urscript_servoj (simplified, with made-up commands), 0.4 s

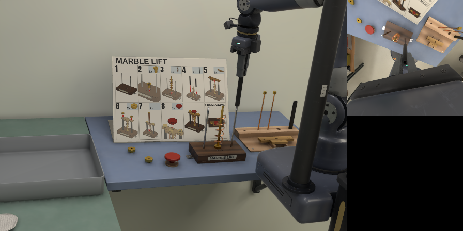R joints -31 8 99 0 73 -9, 347 170 298, 0 0 -100, 64 -77 0, 14. Torso joints 531. Base. Camera -1136 889 805, 87 -30 -38, -29 -95 9
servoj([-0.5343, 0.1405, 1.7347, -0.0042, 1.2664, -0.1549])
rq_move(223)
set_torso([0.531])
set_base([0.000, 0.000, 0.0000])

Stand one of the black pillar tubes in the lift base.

servoj([-0.5342, 0.1524, 1.7540, -0.0043, 1.2352, -0.1547])
rq_move(255)
set_base([0.000, 0.000, -0.0004])
